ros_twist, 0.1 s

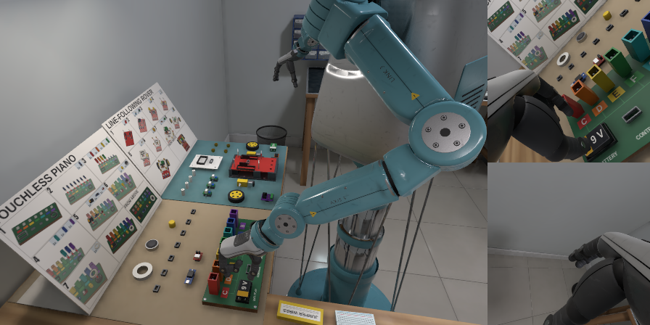R 542 -165 255, 0 0 -100, 100 0 0, 96, tips 15 -12 123, 21 106 124, 4 106 125. L 9 498 77, -3 3 -100, -74 -67 0, 23, tips 16 -20 124, 15 -73 125, 7 -44 74. Base. Camera -376 774 668, 67 -52 -53, -62 -78 -2

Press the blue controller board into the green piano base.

right_twist: {linear: {x: 0.000, y: 0.000, z: 0.000}, angular: {x: 0.00, y: 0.00, z: 0.00}}
right_gripper: {position: 0.096}
right_thumb: {thumb_x: 0.000, thumb_y: 0.000, thumb_z: 0.000}
right_index: {index_x: 0.000, index_y: 0.000, index_z: 0.000}
right_middle: {middle_x: 0.000, middle_y: 0.000, middle_z: 0.000}
left_twist: {linear: {x: 0.208, y: 0.122, z: 0.032}, angular: {x: -0.01, y: -0.05, z: -0.04}}
left_gripper: {position: 0.022}
left_thumb: {thumb_x: -0.006, thumb_y: -0.009, thumb_z: 0.000}
left_index: {index_x: 0.001, index_y: 0.014, index_z: 0.000}
left_middle: {middle_x: 0.000, middle_y: 0.000, middle_z: 0.000}
cmd_vel: {linear: {x: 0.000, y: 0.000}, angular: {z: 0.00}}
